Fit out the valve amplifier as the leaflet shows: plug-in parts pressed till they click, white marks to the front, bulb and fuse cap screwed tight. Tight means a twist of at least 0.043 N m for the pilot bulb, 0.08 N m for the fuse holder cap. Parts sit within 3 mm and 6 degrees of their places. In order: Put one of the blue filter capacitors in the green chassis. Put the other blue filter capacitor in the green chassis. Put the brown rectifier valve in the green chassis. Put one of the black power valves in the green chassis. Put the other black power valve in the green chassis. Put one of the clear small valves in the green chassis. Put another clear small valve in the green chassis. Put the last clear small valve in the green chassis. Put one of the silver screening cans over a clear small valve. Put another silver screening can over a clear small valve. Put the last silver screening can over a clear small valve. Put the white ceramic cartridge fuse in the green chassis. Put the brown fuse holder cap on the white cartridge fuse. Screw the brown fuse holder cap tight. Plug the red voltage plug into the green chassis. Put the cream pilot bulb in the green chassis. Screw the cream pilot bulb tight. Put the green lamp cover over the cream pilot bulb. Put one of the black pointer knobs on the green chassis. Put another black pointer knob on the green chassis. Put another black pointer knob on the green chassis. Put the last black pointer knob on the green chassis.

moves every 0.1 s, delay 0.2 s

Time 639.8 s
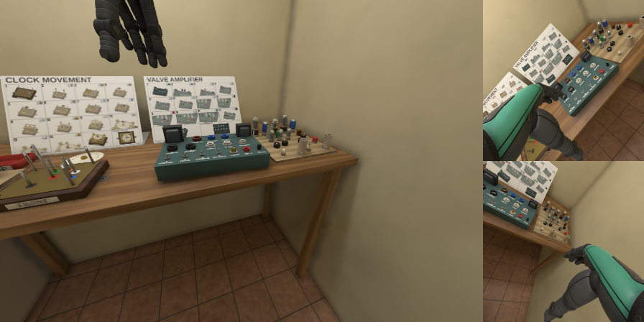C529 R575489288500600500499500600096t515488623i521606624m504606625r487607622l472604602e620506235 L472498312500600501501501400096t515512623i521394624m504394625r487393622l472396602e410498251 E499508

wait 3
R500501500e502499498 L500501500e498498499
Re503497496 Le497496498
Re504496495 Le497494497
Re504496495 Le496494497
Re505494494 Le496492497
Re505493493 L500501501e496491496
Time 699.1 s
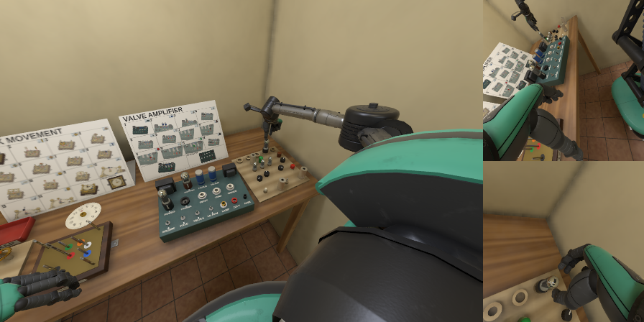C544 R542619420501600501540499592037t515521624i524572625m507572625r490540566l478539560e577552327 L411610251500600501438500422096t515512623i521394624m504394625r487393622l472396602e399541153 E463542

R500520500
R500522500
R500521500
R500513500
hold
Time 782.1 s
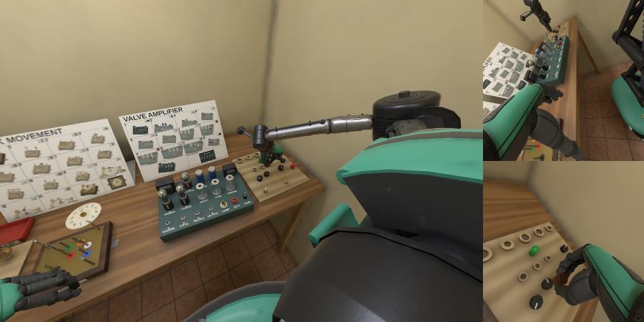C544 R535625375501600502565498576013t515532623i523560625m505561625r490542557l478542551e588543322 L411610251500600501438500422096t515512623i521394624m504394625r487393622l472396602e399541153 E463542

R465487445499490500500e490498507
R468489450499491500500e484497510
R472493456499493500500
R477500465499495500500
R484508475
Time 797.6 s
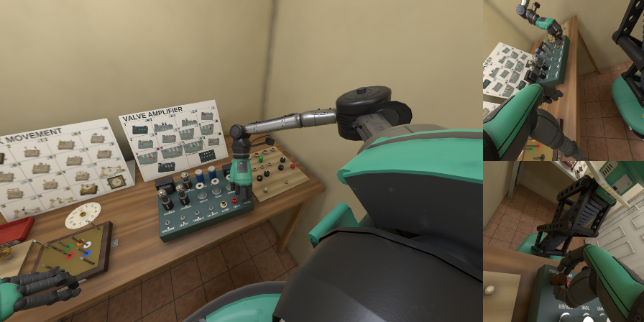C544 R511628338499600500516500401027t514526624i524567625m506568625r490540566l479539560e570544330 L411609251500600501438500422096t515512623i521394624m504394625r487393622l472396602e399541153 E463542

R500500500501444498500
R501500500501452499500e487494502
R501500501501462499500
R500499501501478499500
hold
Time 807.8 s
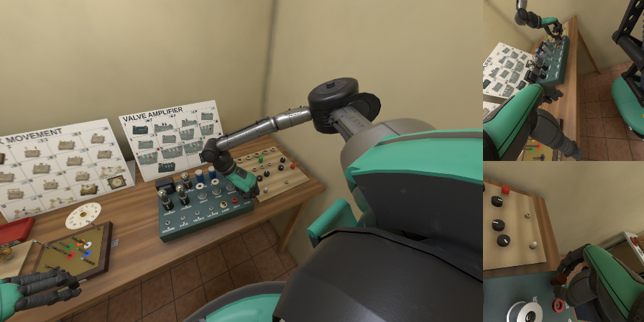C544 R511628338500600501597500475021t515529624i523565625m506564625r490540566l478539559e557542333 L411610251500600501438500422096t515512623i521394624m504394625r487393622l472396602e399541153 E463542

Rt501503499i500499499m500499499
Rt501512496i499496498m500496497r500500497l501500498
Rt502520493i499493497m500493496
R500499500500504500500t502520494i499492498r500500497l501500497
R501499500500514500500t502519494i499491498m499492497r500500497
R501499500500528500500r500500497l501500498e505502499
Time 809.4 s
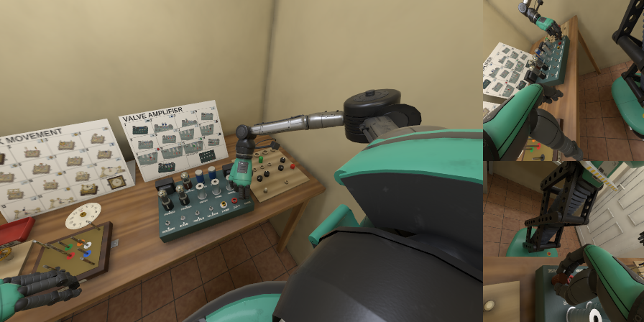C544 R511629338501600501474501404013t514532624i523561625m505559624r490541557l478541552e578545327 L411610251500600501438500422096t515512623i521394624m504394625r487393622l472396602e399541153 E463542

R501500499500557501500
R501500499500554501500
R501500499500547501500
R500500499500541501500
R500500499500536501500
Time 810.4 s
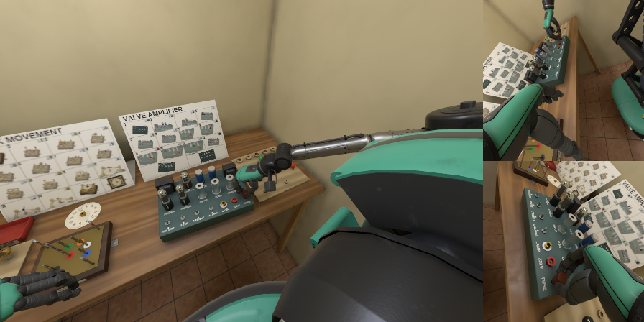C544 R511629339501600501406501535013t514532624i523561625m505560625r490542556l478541551e605542307 L411609251500600501438500422096t515512623i521394624m504394625r487393622l472396602e399541153 E463542

R500500499500541500500
R500500499501547500500
R499500500501553500500e466505533
R499500500501556500500
R500499500500557500500
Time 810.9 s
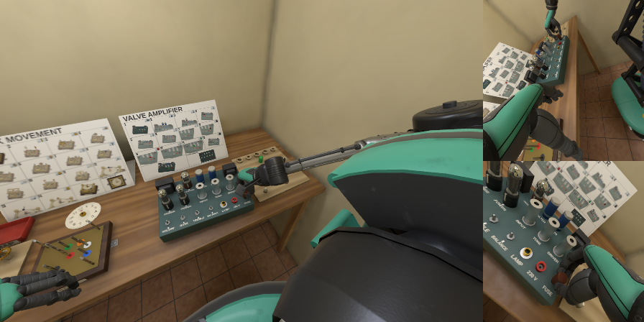C544 R511628339501600500450500587013t515533624i523561625m505560625r490542556l478541551e601543312 L411609251500600501438500422096t515512623i521394624m504394625r487393622l472396602e399541153 E463542

R500500500500552499500e450508529
R500500500500544499500
R500499500500530499500
R500499500500514499500
hold
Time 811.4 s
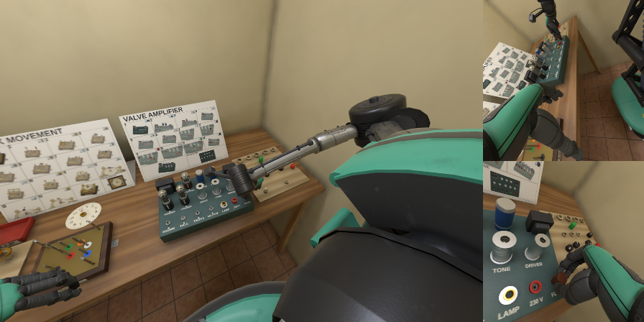C544 R511629338500600501539499592013t515532624i523561625m505560624r490542556l478541551e579547327 L411610251500600501438500422096t515512623i521394624m504394625r487393622l472396602e399541153 E463542

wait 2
Rt501509497i499495498m500496498
Rt500499500i500499500m500499500
Ri500501500m500501500
Rt500499500i500502500m500502500
Rt500499500i500502500m500503500
Rt500498500i500503500m500503500
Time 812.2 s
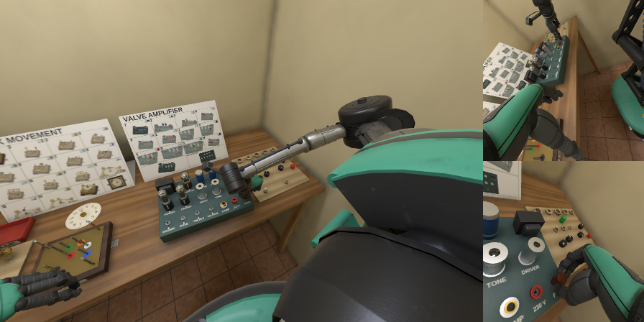C544 R511629338500600501550499586017t515530624i523563625m505561625r490542556l478541551e575548328 L411610251500600501438500422096t515512623i521394624m504394625r487393622l472396602e399541153 E463542

Rt500497500i500503500m500503500
Rm500503500r500499502l500499502
Ri500502500m500503500r500499504l500499504
Rt500499500m501502500l500499503
R500500500500494500500r500499506l501498503
R500500500500484500500m500501500l501498503
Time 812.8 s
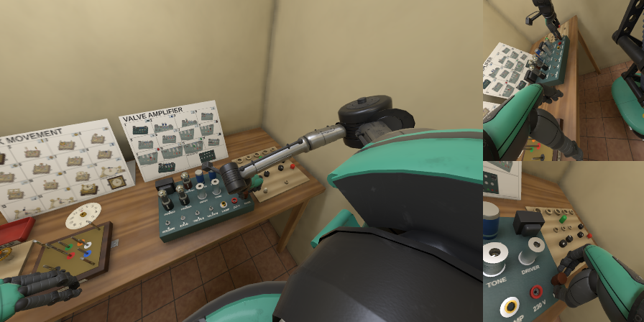C544 R511629338500600501550499586025t515527624i523567625m506567625r490541559l478540554e575548328 L411610251500600501438500422096t515512623i521394624m504394625r487393622l472396602e399541153 E463542

R501500500500469500500r500500504l501499503
R501500500500455500500r500500502
R501500500500446500500l500500501
R501499499500443501500r500500501l500500501
R501499499500445501500
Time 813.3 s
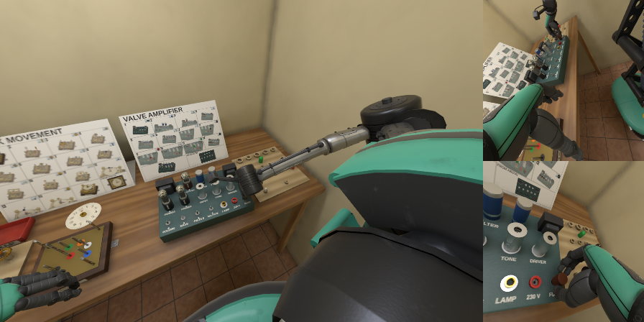C544 R511629339501600500502500600026t515526624i523568625m506568625r490540565l479539558e585547323 L411610251500600501438500422096t515512623i521394624m504394625r487393622l472396602e399541153 E463542

R500499499501450501500
R500500500501455501500
R500500501500460501500
R500499501499464501500
R500499501500467501500
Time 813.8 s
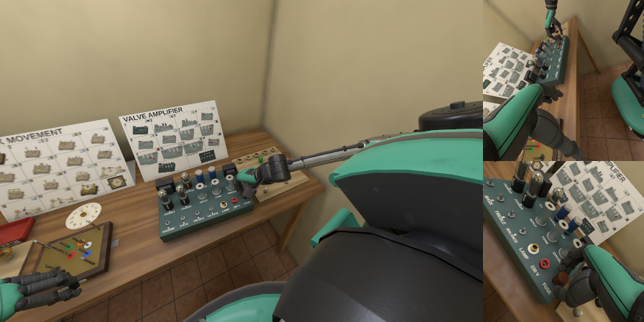C544 R511629338502600501423501563026t515526624i523568625m506568625r490540566l478539559e603543309 L411610251500600501438500422096t515512623i521394624m504394625r487393622l472396602e399541153 E463542

R500499501500469501500
R500500500500469501500
R500500500500467500500
R499500500500465500500
R499499500499459500500
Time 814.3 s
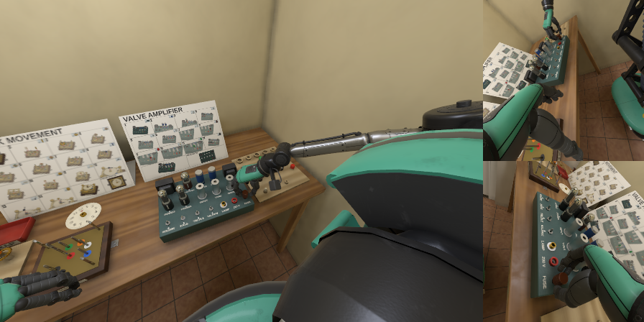C544 R511629338501600501401501510026t515526624i523568625m506568625r490540566l478539559e604542308 L411610251500600501438500422096t515512623i521394624m504394625r487393622l472396602e399541153 E463542

R499499500499451500500e473502526
R499499500500446500500
R500499501500444500500
R500500499500443500500e458502527
R500500499500442499500
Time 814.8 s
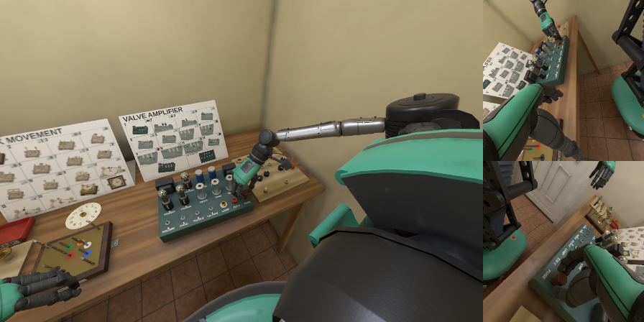C544 R511629338500600501425501434026t515526624i523568625m506568625r490540566l478539559e593543318 L411610251500600501438500422096t515512623i521394624m504394625r487393622l472396602e399541153 E463542

R500500500500442499500
R501500500500443498500e456501517
R501500500501443499500
R501500500501442499500e464496510
R501501500501442498500
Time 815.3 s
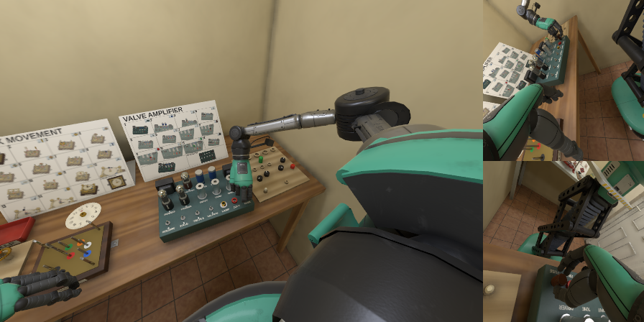C544 R511629338499600500517501402026t515526624i523568625m506568625r490540566l478539559e572545330 L411610251500600501438500422096t515512623i521394624m504394625r487393622l472396602e399541153 E463542

R500500501502443498500
R500500501501449499500e483493503
R500499501501457499500
R501499501501472499500
R501500500501487499500
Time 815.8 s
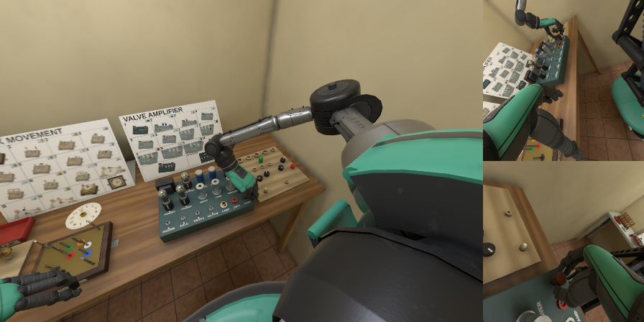C544 R511629338500600500591500459026t515526624i523568625m506568625r490540566l478539559e558543333 L411610251500600501438500422096t515512623i521394624m504394625r487393622l472396602e399541153 E463542

hold
hold
Rt500502500i500497500m501498500
Rt500504500i500496500m501496500
Ri500496500
Rt500503500i500496500m500496500
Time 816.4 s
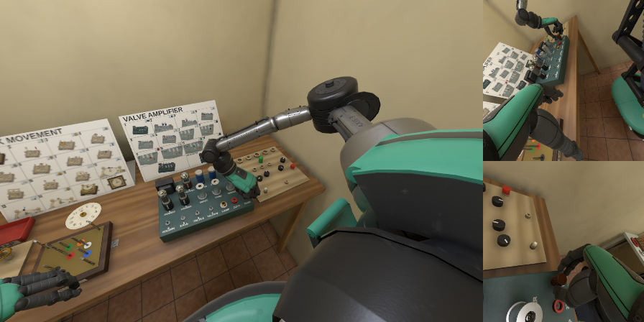C544 R511629338501600501597500476025t515527624i523567625m506567625r490540566l478539559e556541333 L411610251500600501438500422096t515512623i521394624m504394625r487393622l472396602e399541153 E463542

Rt500498500i500496500m500496500
Ri500496500m500496500
Rt501506499i500498499m499499499
Rt501514497i499496498m499497498r500500497l501501498
Rt501515496i499495498m500497498
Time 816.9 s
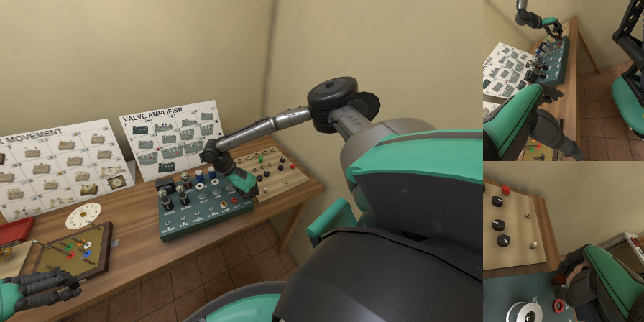C544 R511629338501600501597500476018t515528624i524561626m507560625r490540566l478539559e556541333 L411610251500600501438500422096t515512623i521394624m504394625r487393622l472396602e399541153 E463542

Rt501509498i499496499m500498500r500500497l501501497
R501499500500503500500t501510497i499494498m500497499r500500497
R501499500500513500500t502513496i499493498m500496498l500500498
R501500500500525500500t502514496m500495498r500500497l500500498
R501500500500539501500t502515495i499492497l500500498e508504499
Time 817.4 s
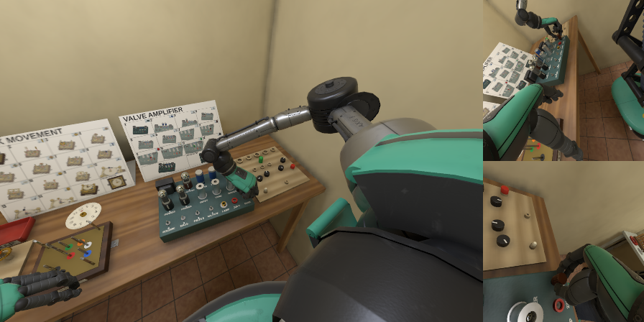C544 R511629338501600501596500473015t514531624i523561625m506560624r490540562l479540556e557541333 L411610251500600501438500422096t515512623i521394624m504394625r487393622l472396602e399541153 E463542

R501500499500551501500t502518494m499494497r500501497l500501498
R501500499500557501500t503520493i498491497m499493497l500501498
R501500499500557500500t503521493i498490497r500501498l500501498e527504494
R501499499499557501500m500493497r500501498
R501499499499558501500l500501499
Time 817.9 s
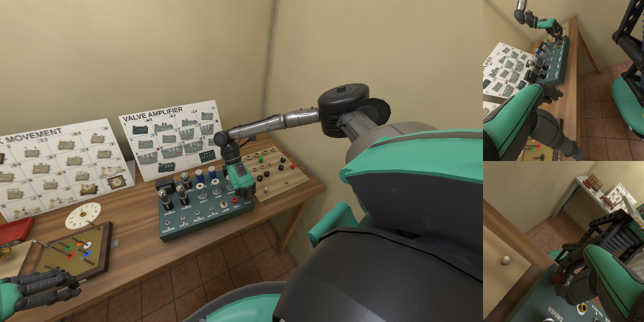C544 R511629338501600502547501412013t514531624i524560625m505559623r490541558l478541552e563544332 L411610251500600501438500422096t515512623i521394624m504394625r487393622l472396602e399541153 E463542

R501500499500558501500e541498485
R501500499500558501500r500501499
R501500499500558501500
R501500499500557501500
R501500499500557501500
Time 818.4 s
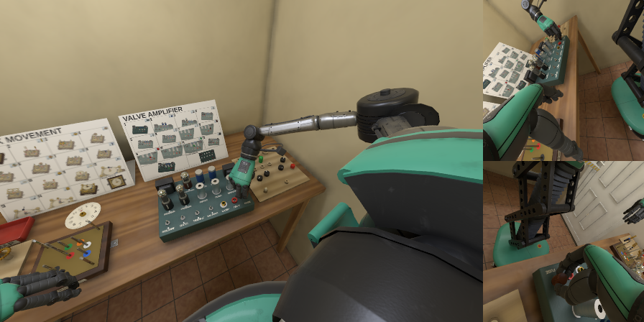C544 R511629338501600501449502414013t514531624i524560625m506559624r490542556l478542551e582543325 L411609251500600501438500422096t515512623i521394624m504394625r487393622l472396602e399541153 E463542

R501500499500555501500
R501500499500549501500
R501500499500542501500
R500500499500537501500
R500500499500534501500
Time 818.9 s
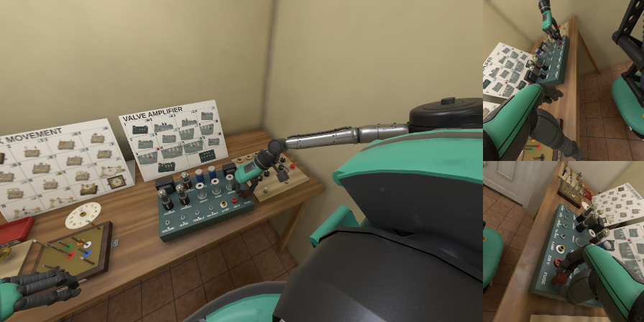C544 R511629339502600501400502491013t514532624i524560625m506560624r490543556l478542551e600543312 L411609251500600501438500422096t515512623i521394624m504394625r487393622l472396602e399541153 E463542

R500500498500532501500
R500500499500532500500
R500500499500532500500t507519493i498490496m500491496
R500500499500535500500
R500500499500540500500
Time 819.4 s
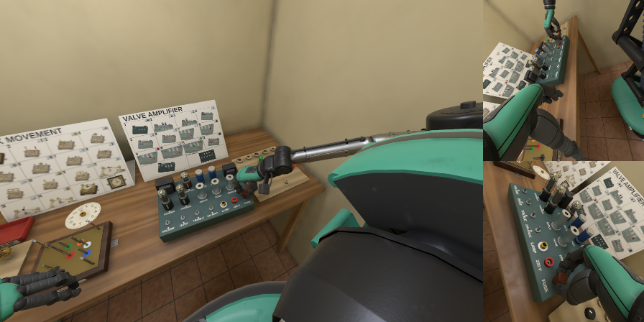C544 R511629338501600500412501548013t511533623i524560625m506561624r490543556l478542551e605542307 L411609251500600501438500422096t515512623i521394624m504394625r487393622l472396602e399541153 E463542

R500500499501546500500
R500500500501552500500t511519493m499489495e468504531
R500499500501556500500
R500499501501558499500
R501500501500555499500t513518494
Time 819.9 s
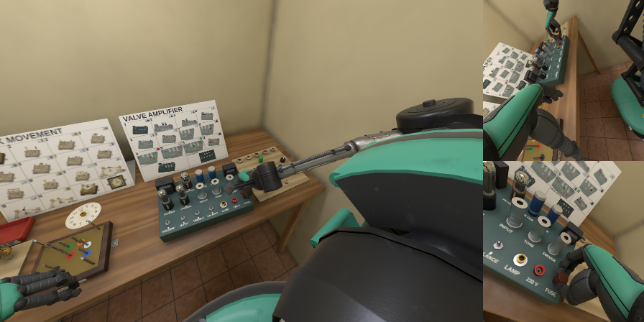C544 R511629338500600500473500596012t510534623i524559624m506562624r490543556l478542551e598544314 L411610251500600501438500422096t515512623i521394624m504394625r487393622l472396602e399541153 E463542

R500499500500546500500e457507522
R499499499500533500500t516518494i497489496m500493497
R497498500500517500500t516517493i497487495m500498499
Rt517520493i496484494m500496499
hold
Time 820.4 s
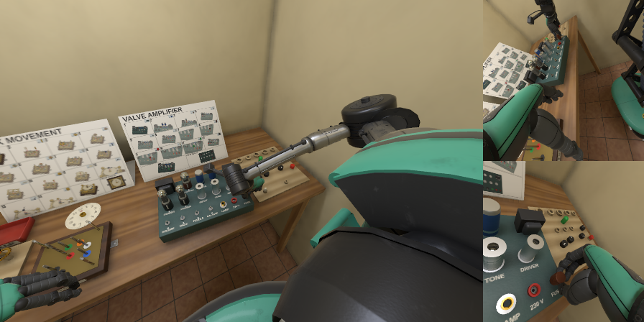C544 R511629338500600501549499587007t509536622i525561625m505554621r490543556l478542551e576548327 L410610251500600501438500422096t515512623i521394624m504394625r487393622l472396602e399541153 E463542

R496499501500500500500
Rt517517494i497487496m500497499
Rt516515495i498488496m500499500
Rt510509498i498492498
R496498502t502502500i499498500m500499500
Rt500499500i499500500m500500499
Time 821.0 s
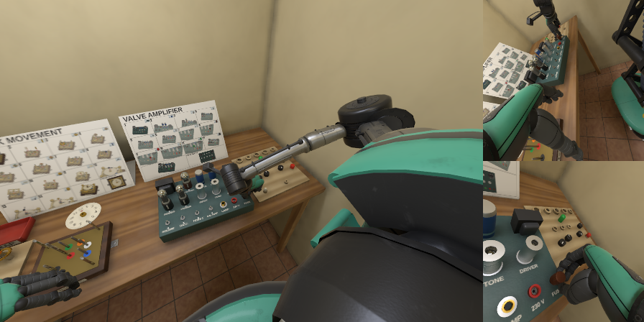C544 R511629338501600502551498586007t509536623i524562625m505555623r490543556l478542551e575548328 L410610251500600501438500422096t515512623i521394624m504394625r487393622l472396602e399541153 E463542

Ri500501499m500501499
Rt502499499i500502499m500502499
Rt502498500i500503500m500502500
Rt504493500i500506500m500508501r500499502l500499502
Rt507491501i500504500m501510502r500499504l501498503
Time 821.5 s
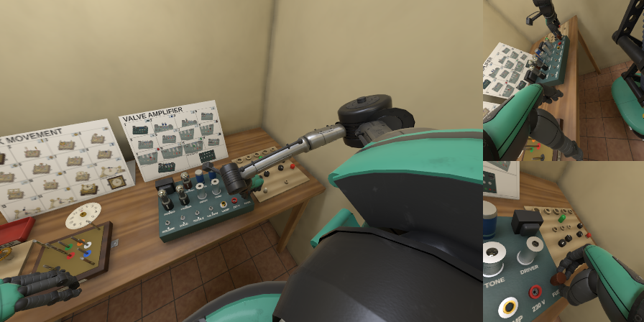C544 R511629338501600501551498586013t507533622i524564625m505558622r490543556l478542551e575548328 L411610251500600501438500422096t515512623i521394624m504394625r487393622l472396602e399541153 E463542

Rt506494502m501511503r500497505l501498506
R501496500t504496501i500502500m501506501r500499506l500500504
R502487501m500502501l500500502
R506479504r500501503l500500502
R513475511r500500502
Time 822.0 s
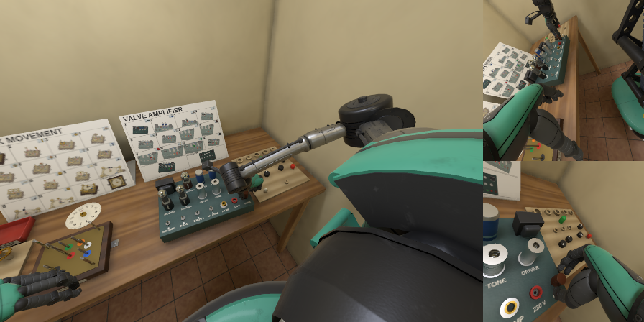C544 R511627338500600501551499586030t515524624i524569625m506570625r490540563l478540557e575548328 L411610251500600501438500422096t515512623i521394624m504394625r487393622l472396602e399541153 E463542

R523478519r500500502
R533488528500499500500l500500501
R540499534
R545507538
R546511539500499500500l501499501
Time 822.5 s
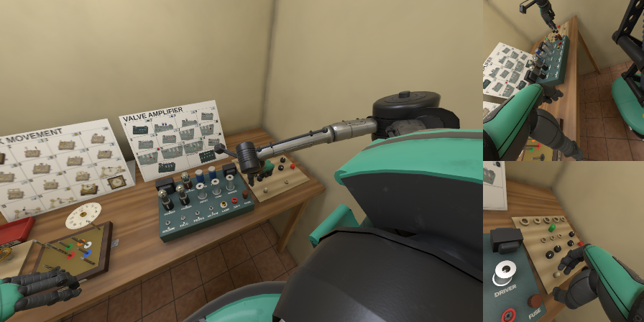C544 R522618348500600501550499587031t515524624i524570625m506570626r490541566l478540559e588544322 L411610251500600501438500422096t515512623i521394624m504394625r487393622l472396602e399541153 E463542

R546513540
R546514540
R547514540
R546513540501499500500
R544513538
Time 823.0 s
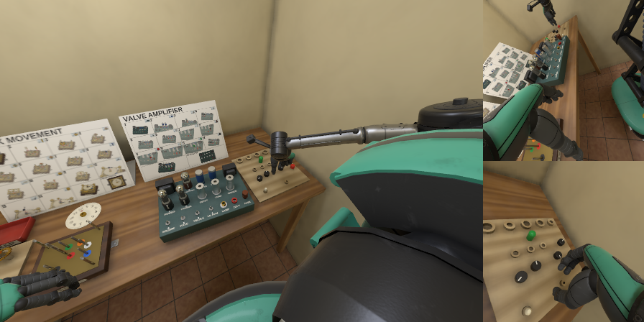C544 R546624368501600500549500587031t515524624i524570625m506570626r490541566l479539560e602542310 L411610251500600501438500422096t515512623i521394624m504394625r487393622l472396602e399541153 E463542

R541514535
R536515531
R529517525500499500500
R520519518
R511517511501500500500
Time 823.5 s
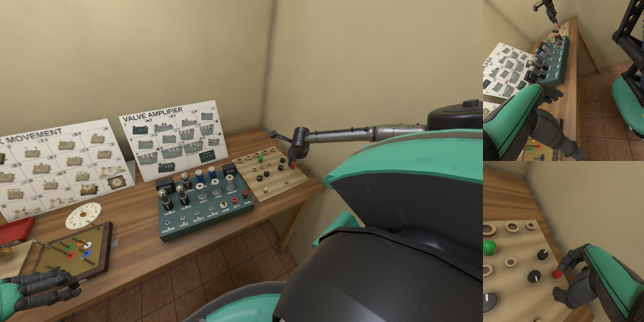C544 R568632386501600500548499588031t515524624i524570625m506570626r490541566l479539560e605542307 L411610251500600501438500422096t515512623i521394624m504394625r487393622l472396602e399541153 E463542

R504509505
hold
hold
hold
hold
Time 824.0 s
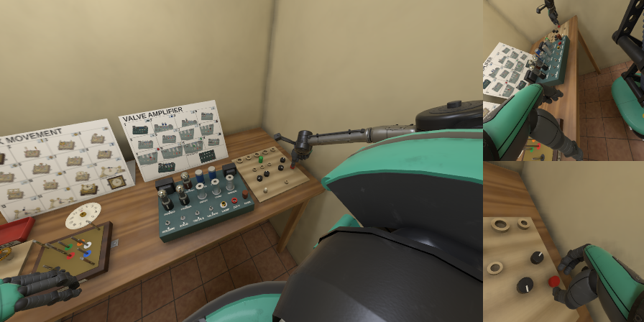C544 R572637390501600501547499588031t515524624i524570625m506570626r490541566l479539560e603543309 L411610251500600501438500422096t515512623i521394624m504394625r487393622l472396602e399541153 E463542

R500501500
R499501500
hold
hold
hold
R500503500
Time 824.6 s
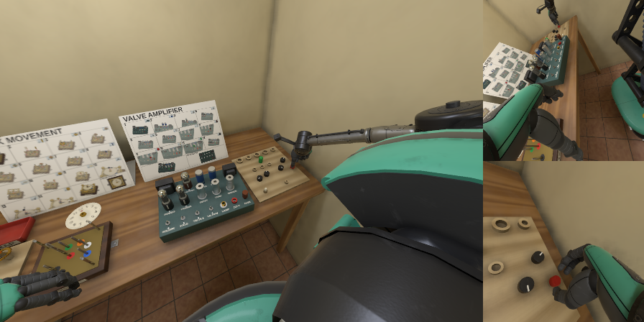C544 R572637390501600501547499588031t515524624i524570625m506570626r490541566l479539560e602543310 L411610251500600501438500422096t515512623i521394624m504394625r487393622l472396602e399541153 E463542

R500506501
R500512501
R500514500
R500510500
R500503500
hold
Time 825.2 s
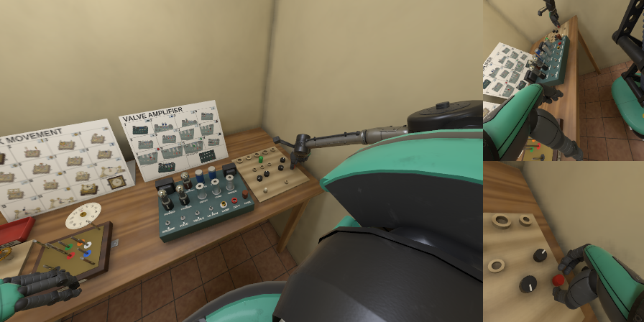C544 R572642390501600501547499588031t515524624i524570625m506570626r490541566l479539560e601544311 L411610251500600501438500422096t515512623i521394624m504394625r487393622l472396602e399541153 E463542

hold
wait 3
R501499500
hold
hold
hold
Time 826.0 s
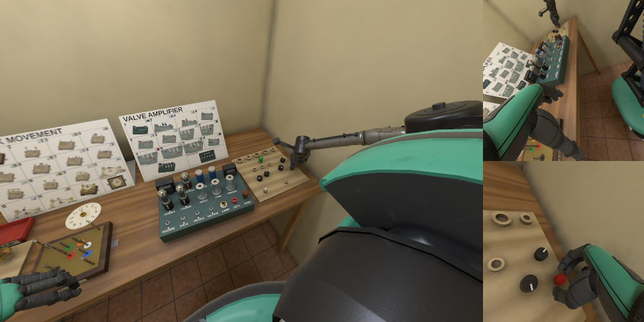C544 R572642390501600501547499588031t515524624i524570625m506570626r490541566l479539560e600544312 L411610251500600501438500422096t515512623i521394624m504394625r487393622l472396602e399541153 E463542

Rt500504500i500495500m500494499
Rt500510500i500489500m500489499
Rt500510500i500490500m500493500
R500500500t500503500i500495500m500496500
Rt501504499i499498499m500498499
Rt502516494i498492496m500492496r500500498l500500498
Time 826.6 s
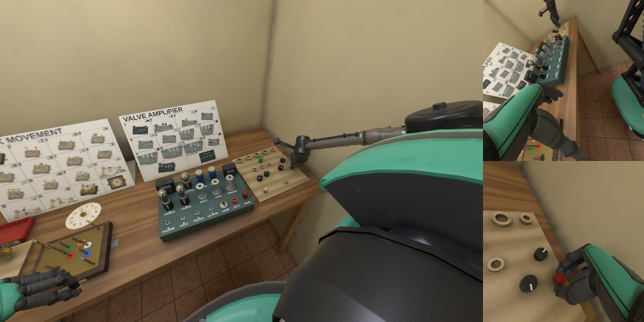C544 R572642390501600501547499588017t515530624i524562626m506562625r490541566l479539560e600544312 L411610251500600501438500422096t515512623i521394624m504394625r487393622l472396602e399541153 E463542

Rt503528488i497486494m499487493r500500497
Rt504530487i498484494m499486493l501500497
R500495500r500500497
R500487500i497483494m500486494r500500497l501501497
R495480496i496484494
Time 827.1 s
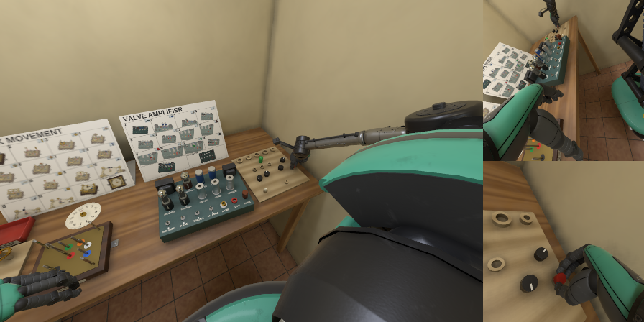C544 R572642390501600501547499588013t515533623i524561625m505560624r490540563l479539557e600544312 L411610251500600501438500422096t515512623i521394624m504394625r487393622l472396602e399541153 E463542

R487477489499499499500r499500497l500500498
R476478481499498499500t503528488l500500498
R466480473500496500500r500501497l500500498
R458482467500494500500
R453484463500493500500t503527489i497484494r500501498l500501499
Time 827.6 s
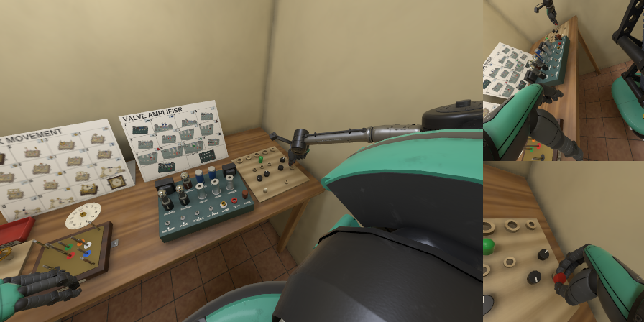C544 R565632385502600500546499589013t515533623i524561625m506560625r490540559l479540553e604542308 L411610251500600501438500422096t515512623i521394624m504394625r487393622l472396602e399541153 E463542

R450485461500492500500
R449486460499492501500
R449486459499492501500t503526489m500487493r500501499l500501499
R449486459499492500500m500487494
R449485459499492500500t503525490i497485494r500501499l500501499
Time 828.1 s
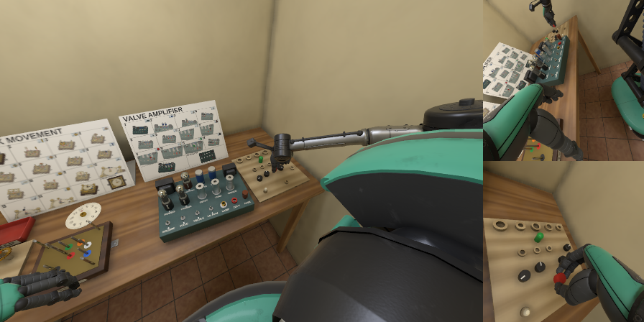C544 R540624365501600501534499594013t515533623i524561625m506560625r490541557l479541552e604542308 L411610251500600501438500422096t515512623i521394624m504394625r487393622l472396602e399541153 E463542

R449485459499492500500e474504524
R450488461500493500500e469506526
R451491463500493500500e462507527
R458503466499494500500e461509524
R467514474499495500500
